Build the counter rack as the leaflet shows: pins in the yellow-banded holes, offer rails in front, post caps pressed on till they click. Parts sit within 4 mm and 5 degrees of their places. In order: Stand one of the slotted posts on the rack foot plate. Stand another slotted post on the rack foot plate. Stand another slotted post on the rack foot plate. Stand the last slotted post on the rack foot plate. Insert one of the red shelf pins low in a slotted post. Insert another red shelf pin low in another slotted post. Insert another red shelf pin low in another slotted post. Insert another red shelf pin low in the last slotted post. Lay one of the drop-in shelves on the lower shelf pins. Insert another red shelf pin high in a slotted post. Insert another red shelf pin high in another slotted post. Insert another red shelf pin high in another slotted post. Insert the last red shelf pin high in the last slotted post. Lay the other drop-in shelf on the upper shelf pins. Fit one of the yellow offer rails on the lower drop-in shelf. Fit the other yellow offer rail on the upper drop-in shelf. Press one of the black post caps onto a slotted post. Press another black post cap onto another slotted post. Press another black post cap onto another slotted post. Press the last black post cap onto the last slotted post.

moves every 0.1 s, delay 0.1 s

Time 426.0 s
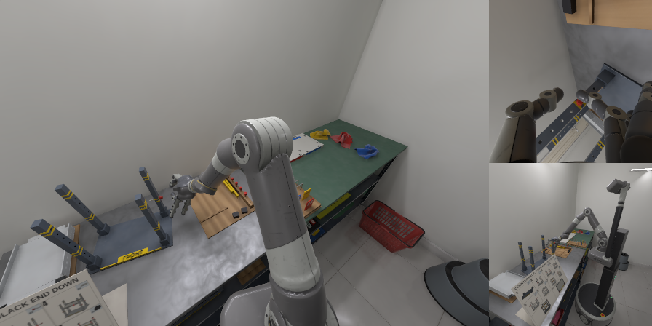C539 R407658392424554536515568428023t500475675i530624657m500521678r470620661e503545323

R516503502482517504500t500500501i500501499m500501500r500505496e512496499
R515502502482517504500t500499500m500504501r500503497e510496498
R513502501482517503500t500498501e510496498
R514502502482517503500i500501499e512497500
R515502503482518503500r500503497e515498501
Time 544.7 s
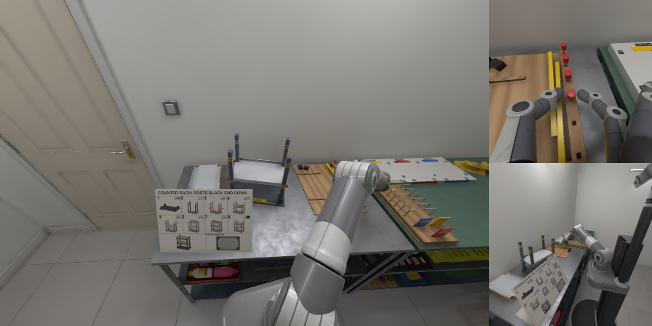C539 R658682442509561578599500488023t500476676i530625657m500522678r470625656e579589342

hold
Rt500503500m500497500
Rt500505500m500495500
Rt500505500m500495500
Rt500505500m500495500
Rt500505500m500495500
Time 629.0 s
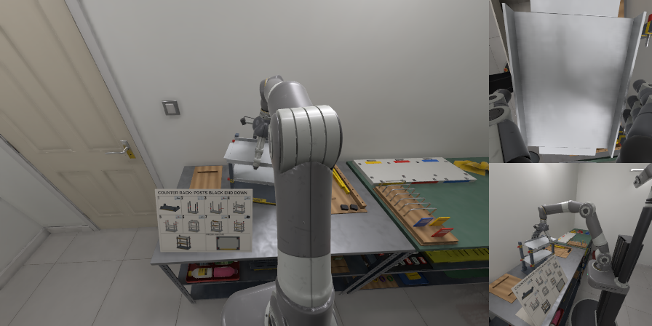C539 R512612410486599502517500599152t500386660i530613663m500612663r470612663e518535310

Rt500510508i500489508m500488509
Rt500510508i500487509m500489508r500487509
Rt500498499i500494504m500501500r500501499
Rt500501500i500499500m500499500r500497501
Rt500510505i500497501m500495502r500494503
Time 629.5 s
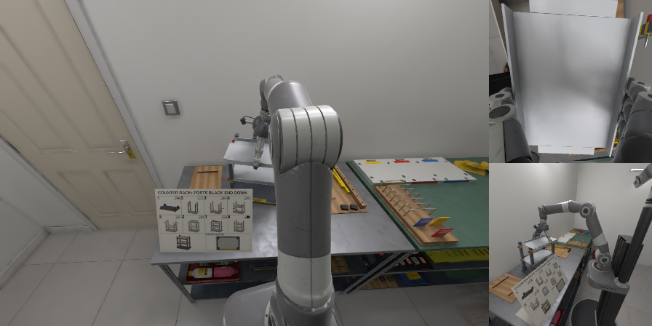C539 R512611410486599502517500599152t500391665i530602672m500603671r470604670e518535310

Rt500519510i500493503m500490505r500489506
Rt500524512i500489505m500487506r500486507
Ri500488505
Ri500489505
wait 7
R499492501
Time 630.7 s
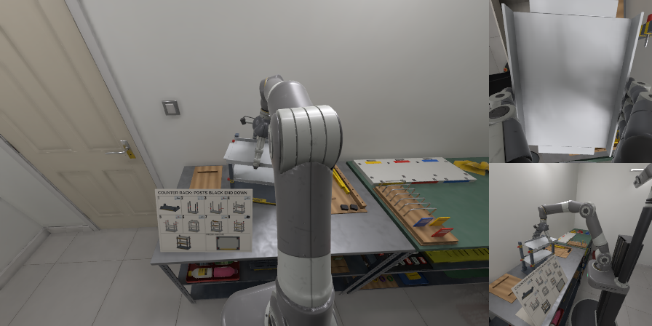C539 R512611410487599502517500599152t500393666i530601672m500602671r470603671e518535310

R498485503
R494485511
R489489521
R485495528500499500500
R483498529
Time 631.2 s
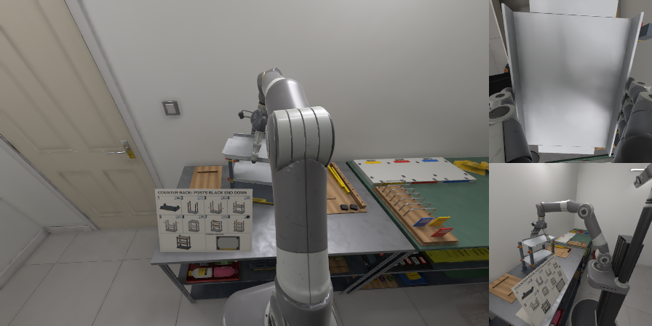C539 R509606415486599502517500599152t500393666i530601672m500601671r470603671e517537315

R484499527
R485498527
R486498526
R488499523
R493499513
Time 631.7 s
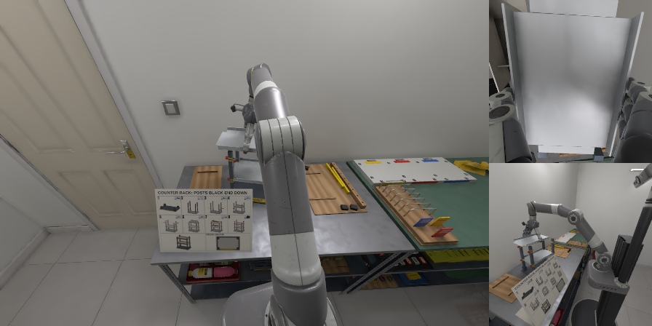C539 R500606430487599502516501599152t500393666i530601672m500601671r470603671e514550331

hold
hold
R500498498500500501500
hold
hold
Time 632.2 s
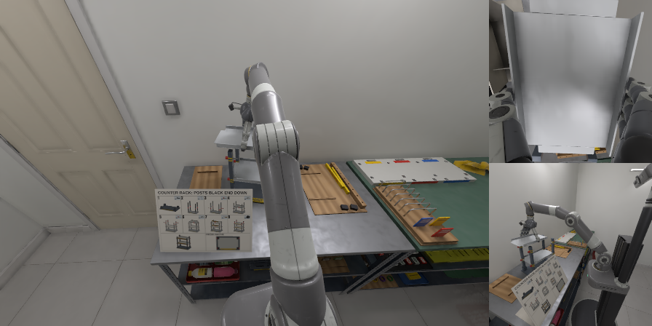C539 R498606434486599502516500599152t500393666i530601672m500601671r470603671e513553335

R511498498501500499500
R521498497502500497500
R527498497502500497500
R527498497502500497500
R527498497502500496500
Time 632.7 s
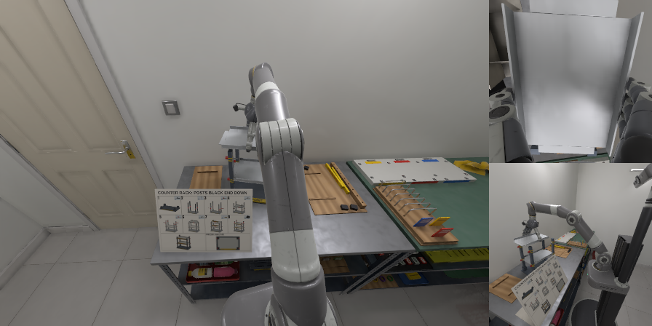C539 R506606433489599504516498599152t500393666i530601672m500601671r470603671e515550332

R525499496502500496500
R520502497502500497500i500491504
R513505498
R506506499
R501505499
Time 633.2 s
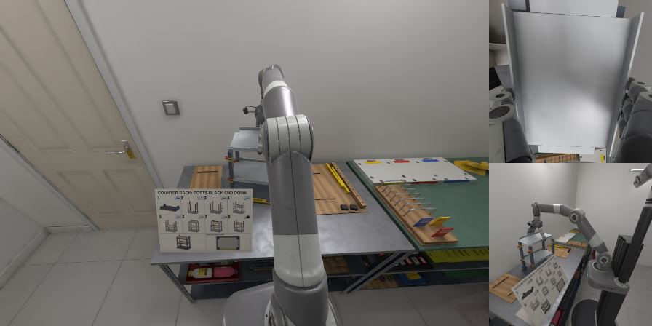C539 R518607431494600507516494599152t500393666i530601672m500601671r470603671e518547328

R498502495
R497500491
R498500493
R499501497
R500504500
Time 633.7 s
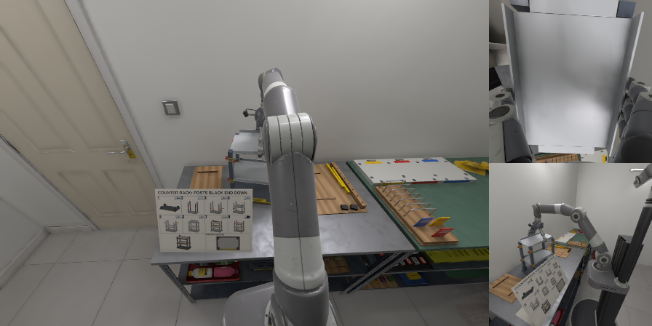C539 R517609429494600507516494599152t500393666i530601672m500601671r470603671e518544326

R500504500
R500502499
hold
hold
hold
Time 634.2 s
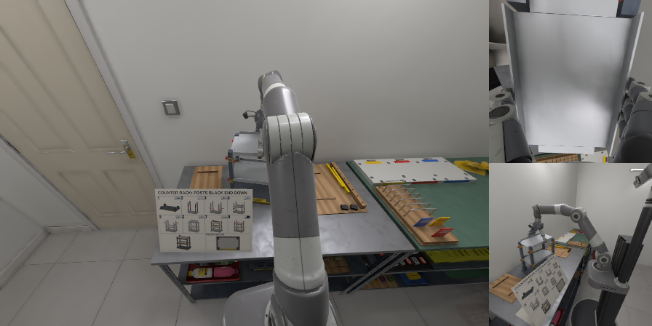C539 R517611429494600507516494599152t500393666i530601672m500601671r470603671e517544325

hold
hold
R501498499
hold
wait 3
R496499503
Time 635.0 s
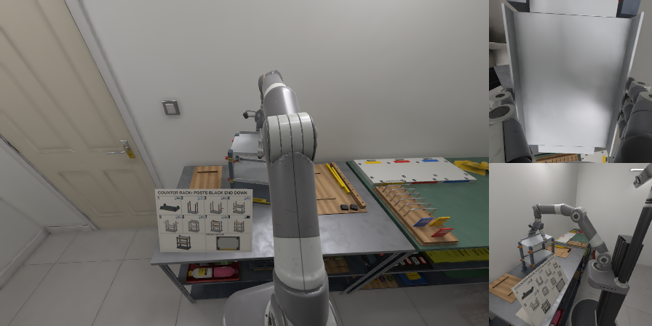C539 R518611429494600507516494599152t500393666i530601672m500601671r470603671e518544325

R493499505
R494501504
R498501501
R500502499
R500504499
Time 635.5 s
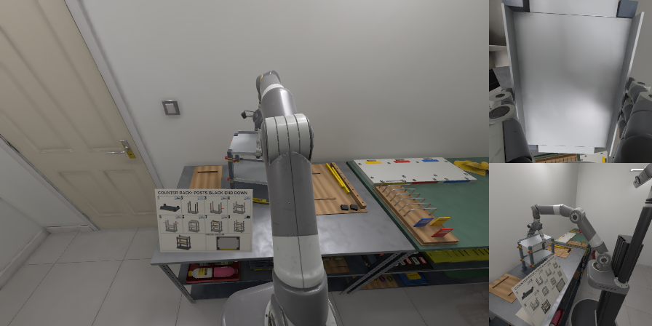C539 R516612430494600507516494599152t500393666i530601672m500601671r470603671e517546327

R500503498
R501500495
R501500495
R500501498
R500504500
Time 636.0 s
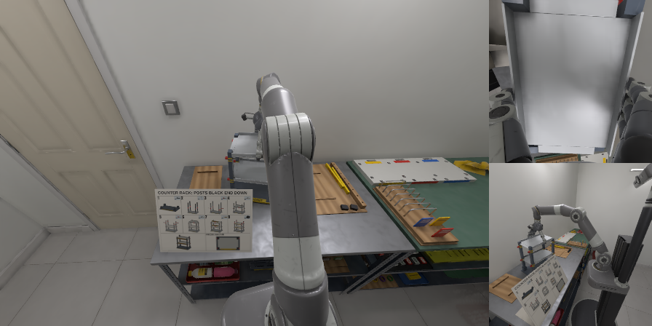C539 R516614429494600507516494599152t500393666i530601672m500601671r470603671e517545326

R500505500500500499500
hold
R500499499
hold
R500499500
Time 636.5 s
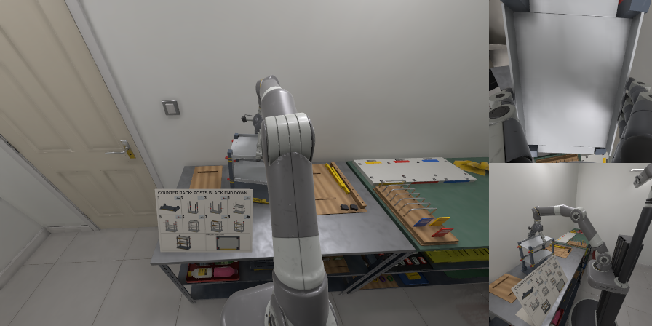C539 R516616429495600507516494599152t500393666i530601672m500601671r470603671e516545325

R500499500500500501500
R501503500499500503500
R502507501497500504500
R503510501496500505500
R502510501497500505500
R502509500498500503500
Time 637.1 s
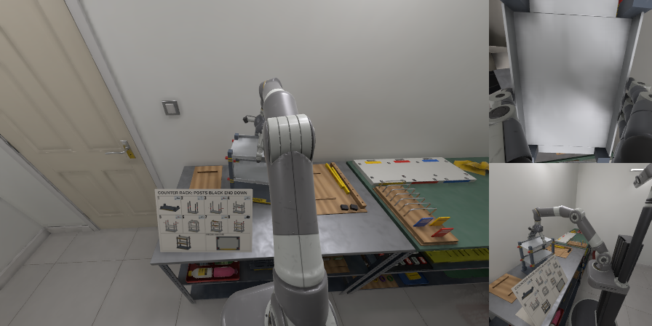C539 R516619429490599504516498599152t500393666i530601672m500601671r470603671e518547328

R501506500
hold
hold
hold
hold
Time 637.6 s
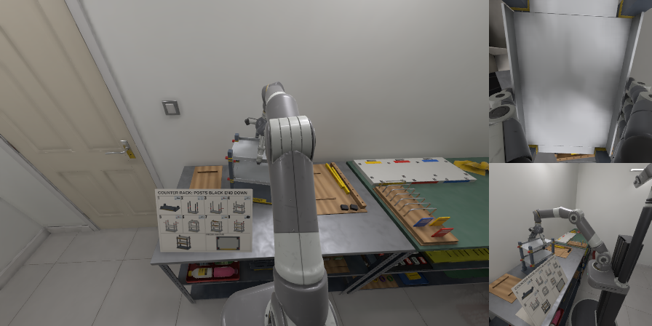C539 R517622430487599502516501599152t500393666i530601672m500601671r470603671e519548330

hold
R499502499t500511506i500496502m500494503r500494503
Rt500501500i500500501m500500501r500500501
R500501500t500499499i500501499m500502499r500501499
Rt500497498i500502498m500502498r500502498
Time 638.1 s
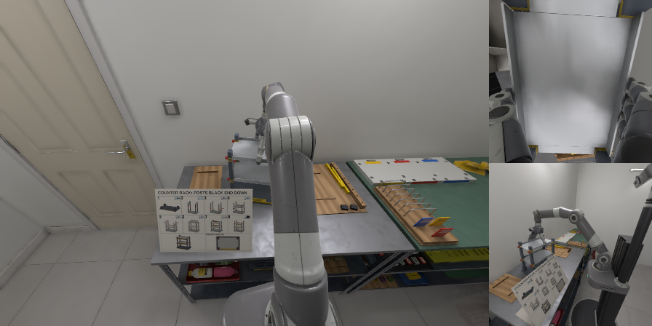C539 R516622430487599502516500599152t500392666i530602671m500603671r470604670e519548330

Rt500496497i500503497m500503497r500503497
Rt500493494i500510493m500508493r500509493
Rm500508494
Rt500498498r500505496
Rr500501499
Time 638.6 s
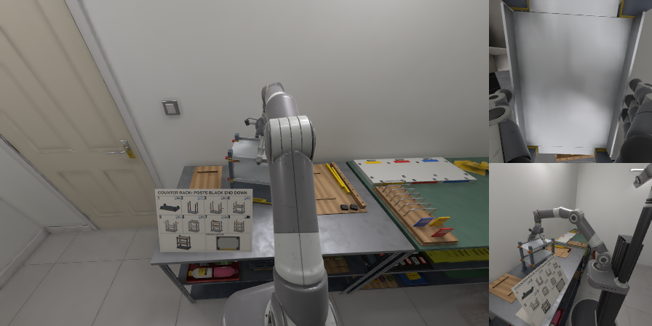C539 R517622430487599502516500599152t500386660i530610665m500610665r470612664e519548330

Rt500501501
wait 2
R500495500
R500485500
R500479500
R500478499
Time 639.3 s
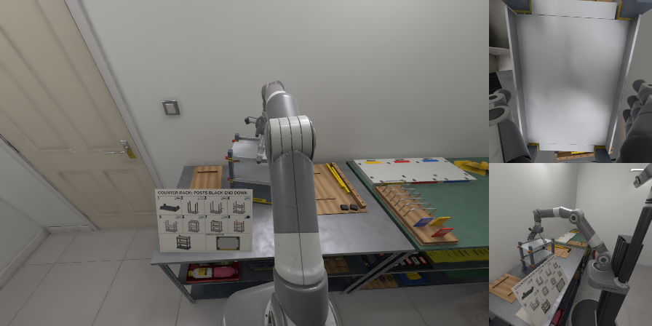C539 R517619430487599502516500599152t500386661i530612664m500612663r470613663e519548330

R500485500
R500493500
hold
hold
R503489500
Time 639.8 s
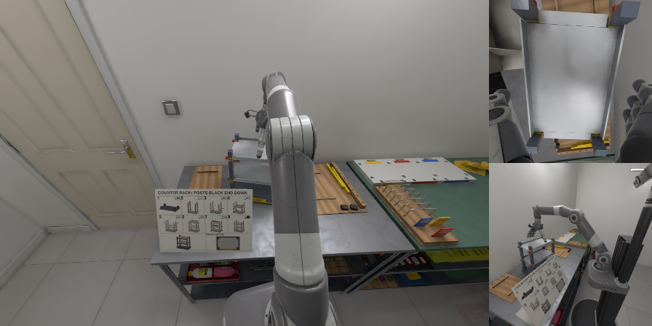C539 R516613430487599502516500599152t500386661i530612664m500612663r470613663e520548330

R508477500
R519471501
R529470502
R533473503
R534477502
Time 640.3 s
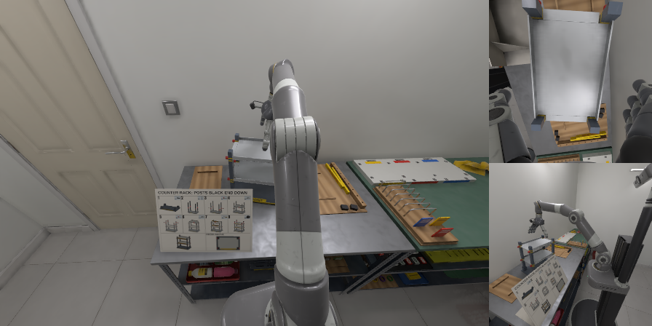C539 R524601430487599502516500599152t500386661i530612664m500612663r470613663e523549332

R532481501
R531486502
R527492502
R520496501
R510498500
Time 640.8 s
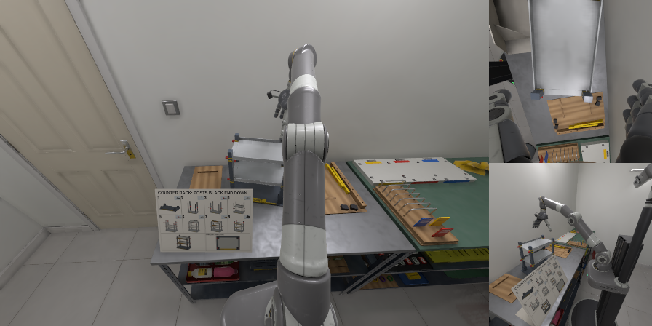C539 R541591431487599502516500599152t500386661i530612664m500612663r470613663e532555338

hold
hold
hold
hold
R500500500 B500500502
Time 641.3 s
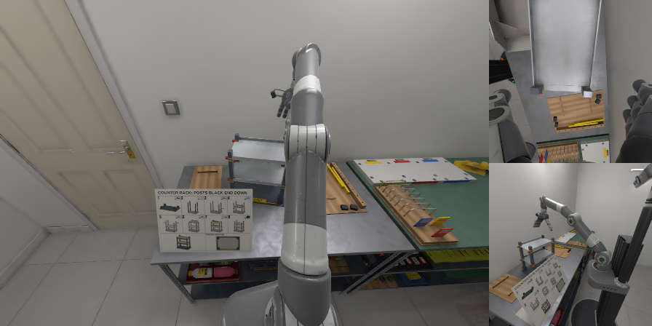C539 R544591431487599502516500599152t500386661i530612664m500612663r470613663e534557339

B500500509
B500500520
B501500531
R498500500 B501500541
R498500500 B501500549
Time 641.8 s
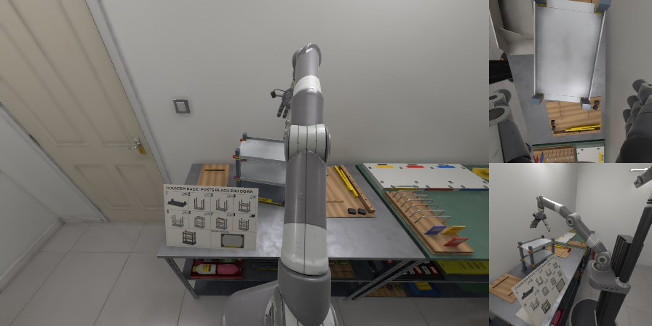C539 R544591431487599502516500599152t500386661i530612664m500612663r470613663e536557339

B501500557
B501500564
R499500500 B501500569
R499500500 B501500573
R499500500 B501500577
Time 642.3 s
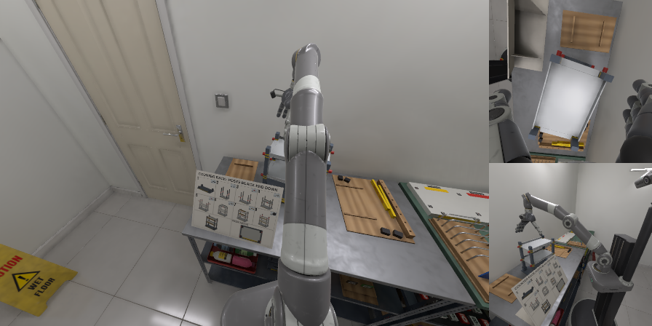C539 R543591431487599502516500599152t500386661i530612664m500612663r470613663e536557339

B501500579
B501500579
B501500577
B501500574
B501500571
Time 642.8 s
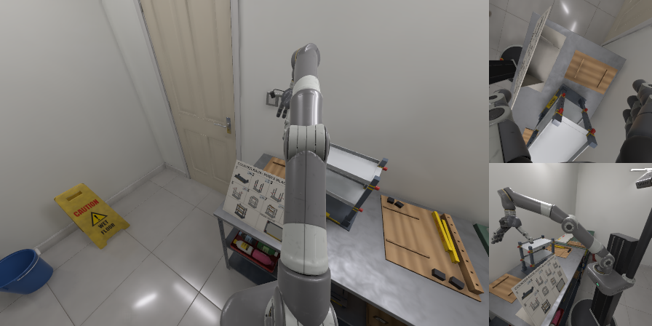C539 R543591431487599502516500599152t500386661i530612664m500612663r470613663e536557339

B501500566
B501500559
B501500551
R502499500 B501500542
B501500533
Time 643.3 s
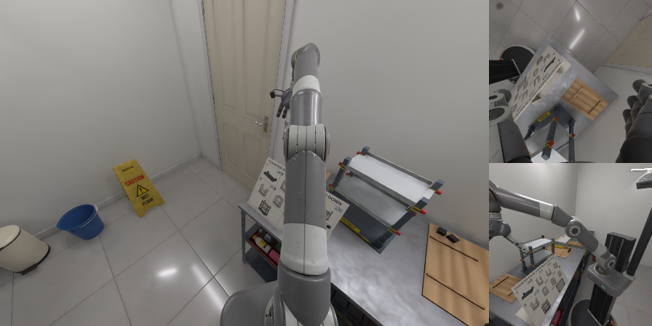C539 R543591431487599502516500599152t500386661i530612664m500612663r470613663e535557339

R502500500 B500500523
B500500512
R502500499 B498500503
B490500499
B479500498
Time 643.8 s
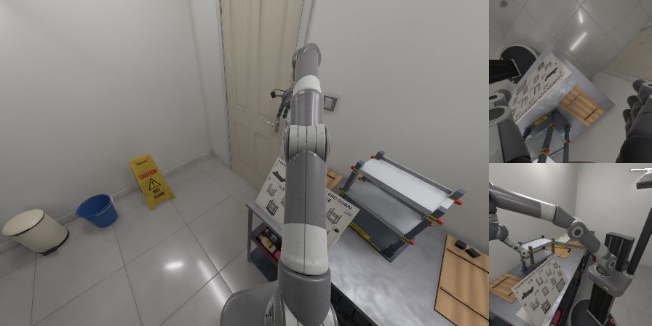C539 R544591431487599502516500599152t500386661i530612664m500612663r470613663e534557339

B467500497
B457500497
B448500496
B442500496
B438500495
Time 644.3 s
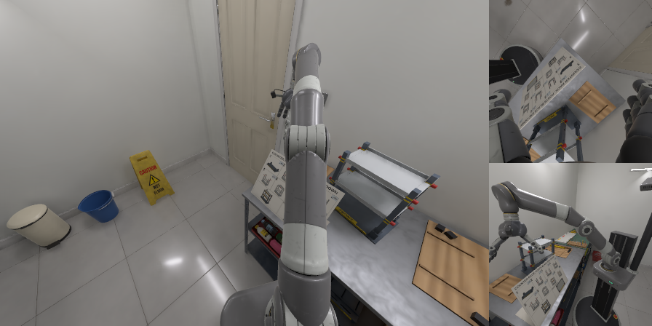C539 R544591431487599502516501599152t500386661i530612664m500612663r470613663e533557342

B436501495
B437501495
B440500498
B444500499
B452500497
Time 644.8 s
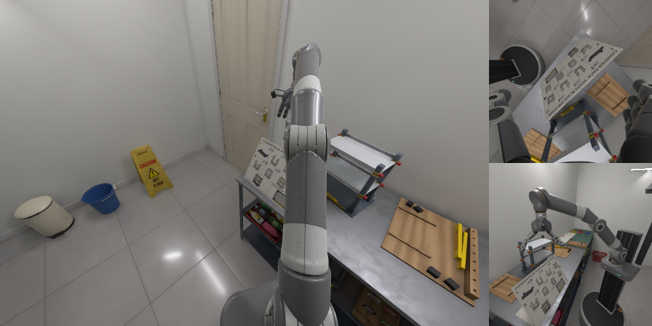C539 R544591431487599502516500599152t500386661i530612664m500612663r470613663e533557342

B461500497
B471500498
B483500498
hold
B501500495
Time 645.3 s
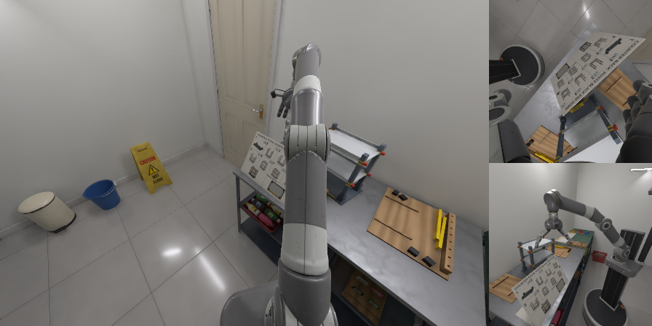C539 R544591431487599502516500599152t500386661i530612664m500612663r470613663e534557340

B504500487
B506500477
R502499500 B508500468
B510500460
R501501500 B512500453
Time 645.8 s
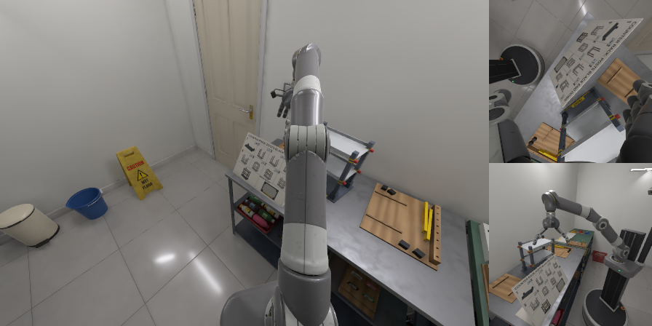C539 R544591431487599502516500599152t500386661i530612664m500612663r470613663e533557339

R501500499 B514500447
B516499440
R501500501 B517499434
R502501501500501500500 B518499429
B519499426
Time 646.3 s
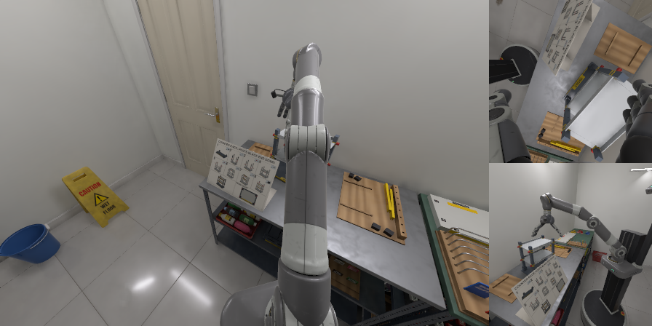C539 R544591431487599502516500599152t500386661i530612664m500612663r470613663e532557338

B520499422
B521499421
B521499419
B521499418
R501499499 B521498418
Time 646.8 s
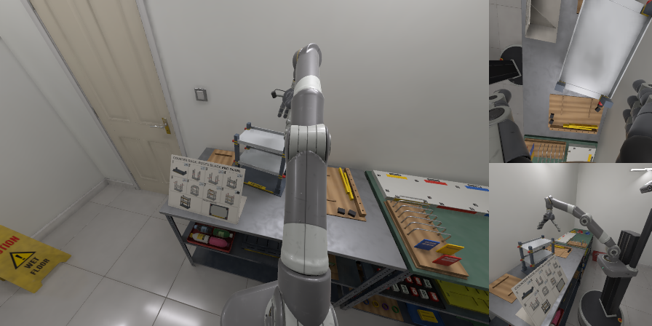C539 R545591431487599502517500599152t500386661i530612664m500612663r470613663e532557338

B520498420
B520499424
B519499428
B518499431
R500500500 B516499436
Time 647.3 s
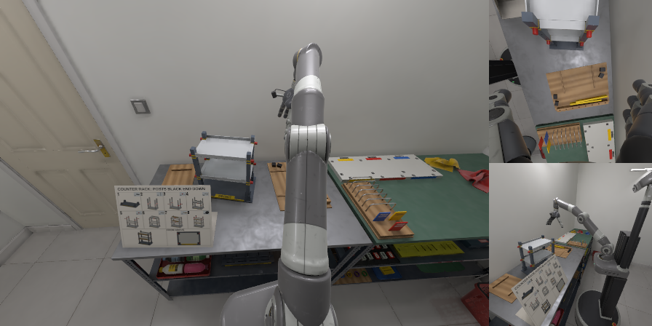C539 R545591431487599502517500599152t500386661i530612664m500612663r470613663e533557338

B515499442
B513499450
B511499458
R499500499 B509499466
R499499499 B507499473
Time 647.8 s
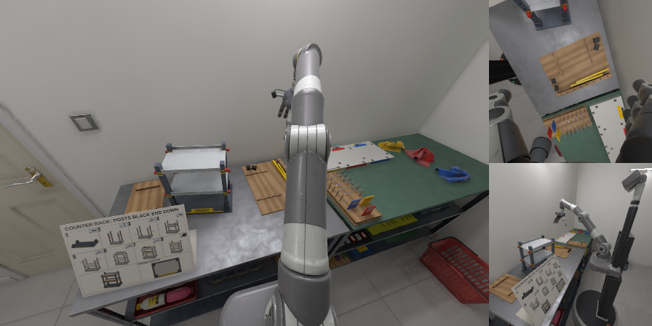C539 R545591431487599502517500599152t500386661i530612664m500612663r470613663e533557339

R498499500 B505500482
R498500500500499500500 B502500491
hold
hold
hold
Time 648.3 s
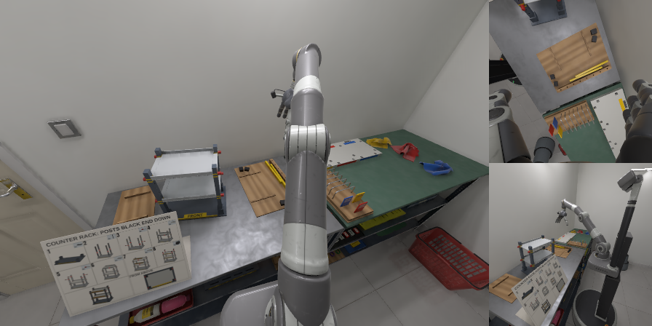C539 R544591431487599502516500599152t500386661i530612664m500612663r470613663e534557339

hold
hold
Rt500503502i500497502m500497502r500497502
Rt500510508i500490507m500490508r500490508
Rt500518513i500483512m500488510r500487510
Rt500519513i500483511m500488509r500487509
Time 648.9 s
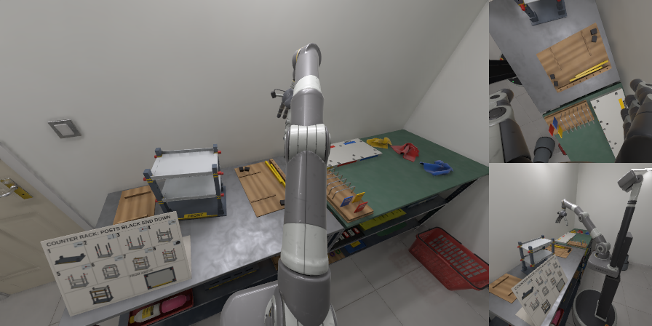C539 R544591431487599502516500599152t500390664i530607668m500607667r470608667e534557339

Ri500486509m500485509r500485509
Rt500508505
Ri500496502
hold
R500501500t500505500i500495500m500495500r500495500
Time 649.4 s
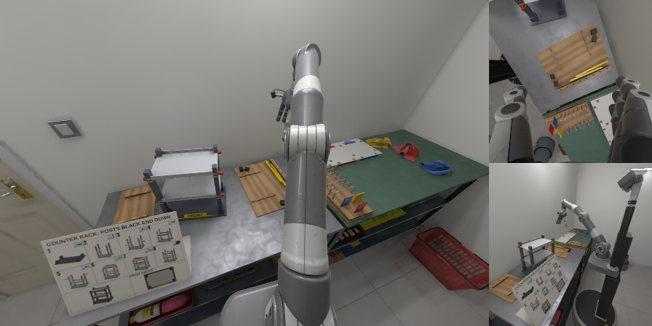C539 R544591431487599502516500599152t500406675i530590678m500591678r470591678e534557339

R502509503500503500500t500513500i500488500m500488500r500488500
R504518507500506501500i500488500m500489500r500488500
R506529511500509501500t500510500i500489500m500489500r500489500
R509537513500511500500t500508500i500489500m500489500r500489500
R510543514501513500500t500507500i500489500m500489500r500489500
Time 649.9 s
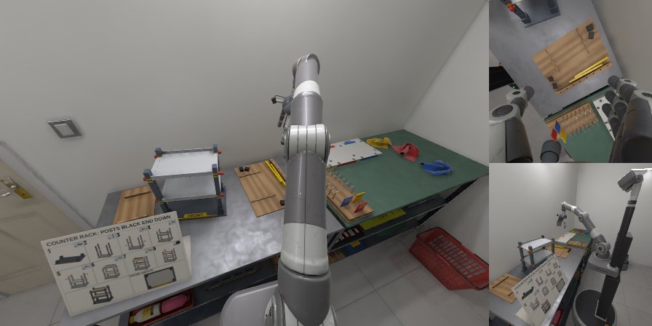C539 R546601435486599503526501596132t500420676i530575679m500576679r470576678e534557339

R511545514501515499500t500506500i500489500m500489500r500489500
R513546513501516498500t500507500i500489500m500489500r500489500
R514547512501516498500t500508500i500489500m500489500r500489500
R515546508502516496500t500508500i500489500m500489500r500489500
R516543505502516495500t500509500i500489500m500489500r500489500
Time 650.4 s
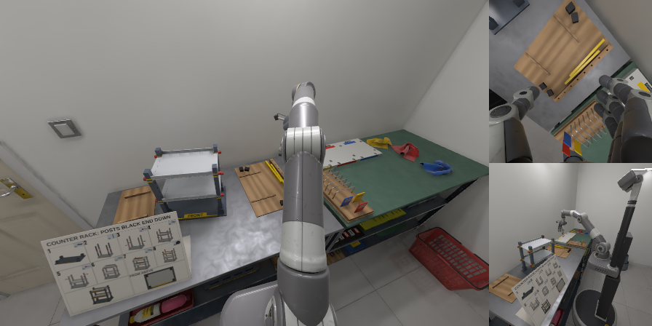C539 R553627441490599506553500585105t500430677i530558678m500559678r470559678e534560342

R514538502503515494500t500510500i500489500m500489500r500489500
R514536501503515492500t500510500i500495500m500495500r500495500
R513533499503515492500t500510500i500496500m500495500r500495500
R511531498503515492500t500510500
R510529497503514491500t500510500
